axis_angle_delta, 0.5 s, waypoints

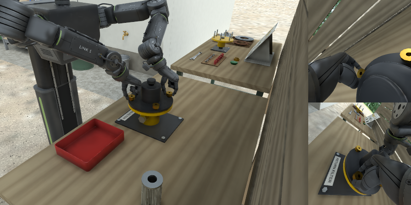R 449 -53 136, -1 -2 -100, 41 91 -2, 11, tips 14 23 104, 12 57 105, 5 37 53, -8 34 48, -18 33 44. L 565 62 137, 0 0 -100, -95 -30 0, 11, tips 12 -23 104, 13 -56 105, 5 -37 54, -8 -34 48, -18 -33 44. Base. Camera 906 -682 572, -42 75 -51, 86 51 4

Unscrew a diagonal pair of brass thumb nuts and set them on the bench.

right position: 0.1 -0.1 0.0; rotation: 0.03 -0.01 -1.00 22.0; gripper: 1.4; thumb: 0.0 -0.2 0.0; index: 0.0 0.4 0.1; ring: 0.0 0.0 0.0; little: 0.0 -0.1 0.1
left position: 0.0 -0.2 0.0; rotation: 0.02 0.01 -1.00 21.7; gripper: 1.5; thumb: -0.1 0.3 0.0; index: 0.0 -0.3 0.0; middle: 0.0 0.0 0.1; ring: 0.0 0.0 0.1; little: 0.1 0.0 0.1
base: 0.0 0.0 0.0
